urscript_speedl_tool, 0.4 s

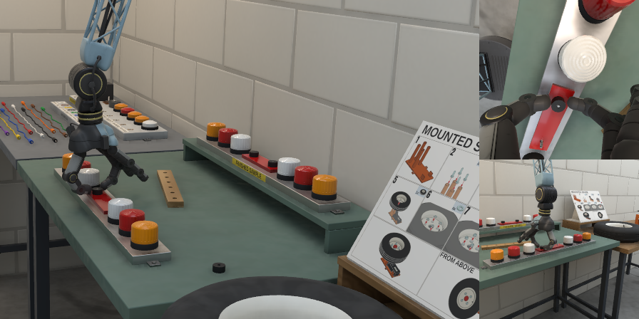R -332 562 1893, 7 100 6, 74 -9 67, 27, tips 0 -26 158, 30 124 157, 0 24 160, -30 125 157. Camera 1448, 1 24 97, 100 -5 0

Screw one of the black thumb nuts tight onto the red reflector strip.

speedl(in_tool([-0.019, -0.002, -0.002, -0.01, 0.05, -0.61]), a=5)
rq_move(211)
set_thumb([0.000, 0.000, 0.000])
set_index([0.000, 0.000, 0.000])
set_middle([0.000, 0.000, 0.000])
set_ring([0.000, 0.000, 0.000])
